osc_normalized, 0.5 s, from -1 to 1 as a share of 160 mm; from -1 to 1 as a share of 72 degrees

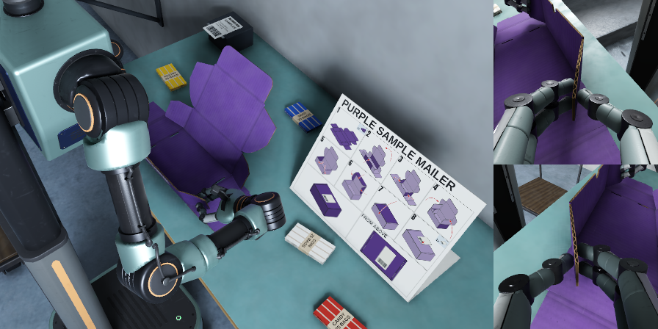R 258 -181 46, -23 82 -53, 88 41 25, 1, tips 0 -10 144, 12 8 146, -12 8 147. L 260 153 46, -24 -81 -53, -87 42 -25, 1, tips 0 10 144, 12 -8 146, -12 -9 147. Base. Camera -157 -872 1150, 41 50 -77, 77 -63 0

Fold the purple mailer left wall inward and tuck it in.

[-0.001, 0.001, 0.000, 0.000, 0.000, 0.000, 0.68, 0.000, -0.057, 0.008, 0.000, 0.049, 0.000, 0.000, 0.049, -0.005, -0.001, 0.001, 0.000, 0.000, 0.000, 0.000, 0.68, 0.000, 0.056, 0.010, 0.000, -0.056, 0.001, 0.000, -0.056, -0.005, 0.002, 0.000, 0.000]
